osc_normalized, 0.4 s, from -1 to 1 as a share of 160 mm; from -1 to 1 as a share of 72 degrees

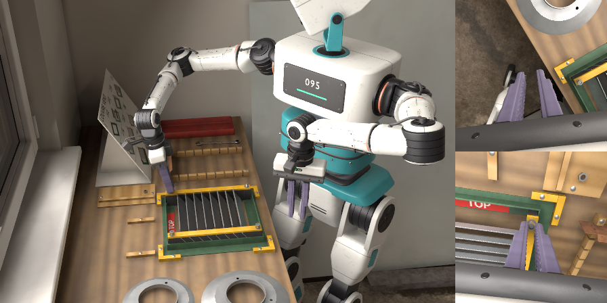R 367 -371 72, -16 13 -98, -64 -76 0, 12. L 332 107 196, -1 0 -100, 45 -89 -1, 20. Base. Camera 1353 815 1135, -62 -59 -52, -68 73 -1

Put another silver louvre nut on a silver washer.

[0.018, 0.007, -0.001, 0.003, -0.005, -0.663, 1.00, -0.062, -0.512, -0.156, 0.000, 0.002, 0.147, 0.69, 0.000, 0.000, 0.000]
